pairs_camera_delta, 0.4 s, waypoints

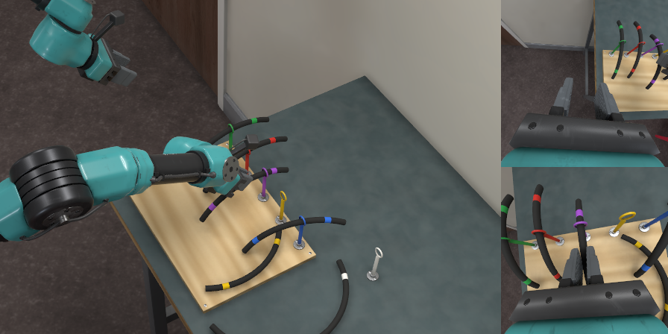R -20 27 1807, 55 22 80, 51 67 -54, 11. L -277 -211 1831, 63 25 74, 39 72 -57, 38. Camera 2328, 3 -64 -77

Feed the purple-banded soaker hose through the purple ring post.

R: position x=+32 y=-12 z=+15 rotation rx=+0.1 ry=+0.1 rz=-0.1 grip=-11
